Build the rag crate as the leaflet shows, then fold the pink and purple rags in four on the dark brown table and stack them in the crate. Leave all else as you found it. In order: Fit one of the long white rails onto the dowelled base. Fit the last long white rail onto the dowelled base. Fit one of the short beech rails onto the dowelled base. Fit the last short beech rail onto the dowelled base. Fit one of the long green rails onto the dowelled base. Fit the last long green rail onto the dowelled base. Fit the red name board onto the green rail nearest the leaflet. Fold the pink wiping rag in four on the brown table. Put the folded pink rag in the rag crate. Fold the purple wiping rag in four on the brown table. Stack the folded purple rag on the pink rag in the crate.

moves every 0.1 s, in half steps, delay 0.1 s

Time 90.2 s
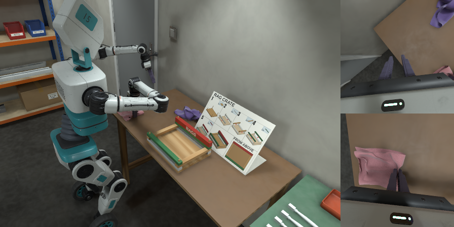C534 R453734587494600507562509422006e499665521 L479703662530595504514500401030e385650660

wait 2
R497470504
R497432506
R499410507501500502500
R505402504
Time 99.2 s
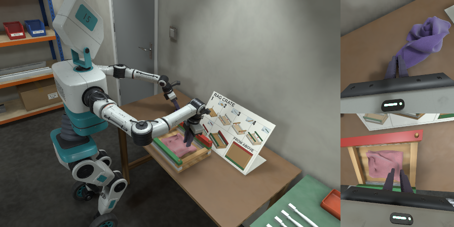C534 R537712496490599513545516412019e485652441 L529733615544589513532497405008e425665617

R454434551495494496500 L499506498
R449442554495494496504
R447456555496494497500 L501506497500500500500
R452470550497496499500 L500506496
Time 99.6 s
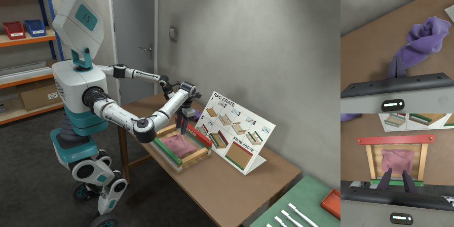C534 R526697508494599508549510413039e488651444 L529733615544589513532498405002e426665616

R471484531497498499500
R490494512
hold
R500502500
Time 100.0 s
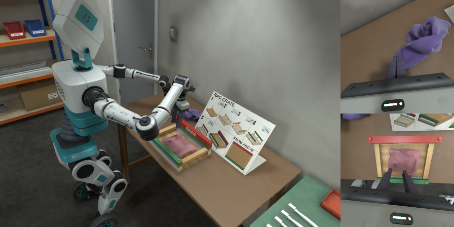C534 R521693514495600506550508414039e490650447 L529733614544589513532498405002e426665616

R499500503 L499500498
R493490513503498494500 L496466497500500500500
R488478524507496487500 L493426499501500497500e490460537
R482470530510494484500 L487402500502500495500e489448544
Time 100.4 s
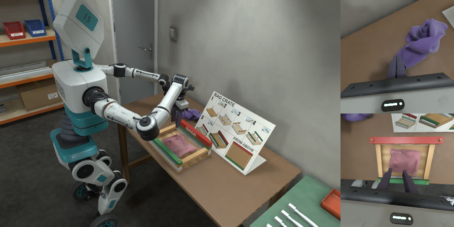C534 R520692516498600508551508414039e490650447 L529729614544589513532498405002e425664618

R483470532510494484500 L483398502e486444539
R484472533509496482500 L482398500501500497500
R483470536510496481500e497490499 L481398499503500496500
R480466535510494481500 L479398499503500496500
